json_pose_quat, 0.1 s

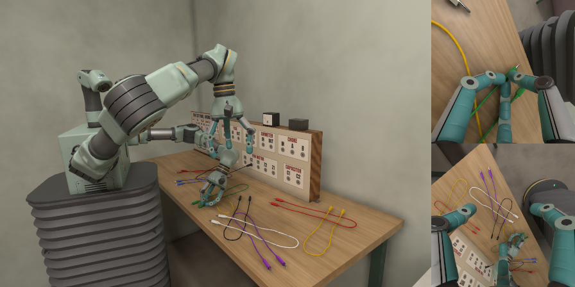R 443 -342 1151, 5 -5 -100, -74 67 -7, 96, tips 0 -56 147, 49 28 147, -49 28 147. L 410 -32 830, -58 -24 -78, -72 -30 63, 7, tips 0 18 147, 8 0 142, -8 0 142. Base. Camera 258 -975 1330, 21 95 -24, 97 -23 -6
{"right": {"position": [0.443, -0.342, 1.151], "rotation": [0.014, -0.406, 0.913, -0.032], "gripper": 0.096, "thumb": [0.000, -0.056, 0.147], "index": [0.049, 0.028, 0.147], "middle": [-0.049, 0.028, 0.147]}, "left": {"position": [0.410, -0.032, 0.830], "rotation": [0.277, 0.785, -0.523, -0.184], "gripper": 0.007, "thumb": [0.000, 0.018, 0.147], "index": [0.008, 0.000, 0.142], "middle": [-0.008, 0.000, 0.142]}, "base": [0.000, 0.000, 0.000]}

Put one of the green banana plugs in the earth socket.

{"right": {"position": [0.443, -0.343, 1.150]}, "left": {"position": [0.410, -0.031, 0.830], "rotation": [0.276, 0.785, -0.523, -0.184], "gripper": 0.000, "index": [-0.001, 0.000, 0.138], "middle": [0.001, 0.000, 0.138]}}
